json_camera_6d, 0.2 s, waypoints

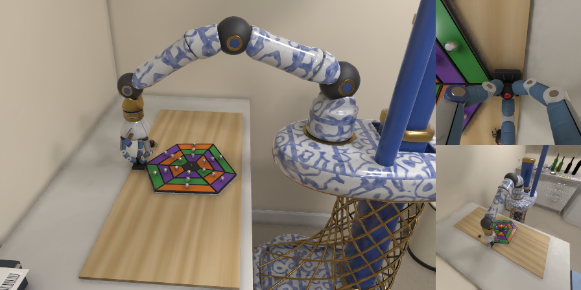R -258 42 1152, -3 84 54, -84 -31 44, 15, tips 0 -16 145, 12 7 145, -15 8 145. Base. Camera 675, 2 -86 -51
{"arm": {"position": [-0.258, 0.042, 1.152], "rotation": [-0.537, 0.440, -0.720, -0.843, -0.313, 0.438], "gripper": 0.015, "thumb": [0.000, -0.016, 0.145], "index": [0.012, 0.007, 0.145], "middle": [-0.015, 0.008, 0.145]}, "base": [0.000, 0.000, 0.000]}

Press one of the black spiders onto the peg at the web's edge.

{"arm": {"position": [-0.258, 0.048, 1.155], "rotation": [-0.539, 0.444, -0.716, -0.842, -0.310, 0.442], "gripper": 0.000, "thumb": [0.000, 0.004, 0.135], "index": [-0.012, -0.007, 0.128], "middle": [0.010, -0.006, 0.128]}, "base": [0.000, 0.000, 0.000]}
